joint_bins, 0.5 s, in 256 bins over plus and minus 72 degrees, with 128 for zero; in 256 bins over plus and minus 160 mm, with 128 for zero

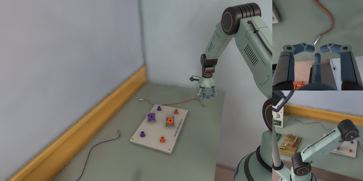R joints 34 42 92 6 40 63, 436 -315 858, 0 0 -100, -21 -98 0, 17, tips 0 -17 133, 14 8 132, -14 8 132. Torso joints 283. Base. Camera -76 570 1460, 72 -51 -47, -62 -78 -10

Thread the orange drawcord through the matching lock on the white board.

127 137 123 128 125 130 33 128 128 128 128 128 128 128 128 128 128 128 128 128
